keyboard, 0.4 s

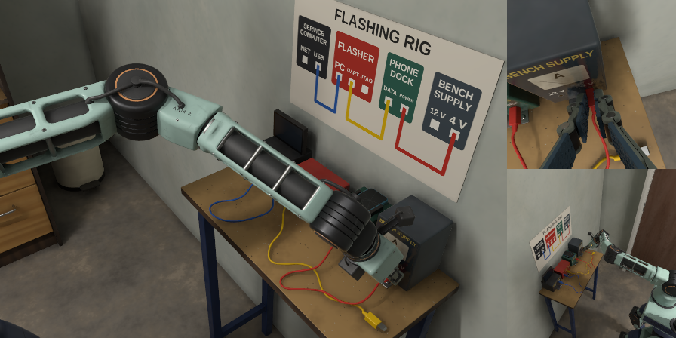R 255 691 596, 47 81 35, 59 0 -80, 11. Camera 745, 0 60 80, 100 0 0

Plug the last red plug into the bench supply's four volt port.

> d6 w4 x11
